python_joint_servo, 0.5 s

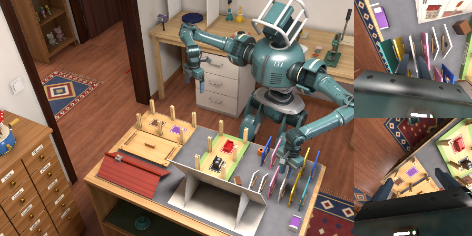R joints 123 58 -104 111 -69 97 -118, 400 -257 296, 0 1 -100, 18 98 1, 110. L joints 109 60 -116 88 -81 77 17, 509 376 168, 8 -1 -100, -16 -99 0, 24. Torso joints 433. Base. Camera 1546 820 1419, -52 -56 -65, -69 72 -6
right.servo_j([2.142, 1.015, -1.816, 1.944, -1.202, 1.688, -2.051])
right.gripper.move(0.110)
left.servo_j([1.909, 1.040, -2.025, 1.535, -1.422, 1.343, 0.289])
left.gripper.move(0.024)
torso.move(0.433)
base.move(0.000, 0.000, 0.000)

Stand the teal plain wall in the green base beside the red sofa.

left.servo_j([1.926, 1.143, -2.035, 1.465, -1.417, 1.438, 0.445])
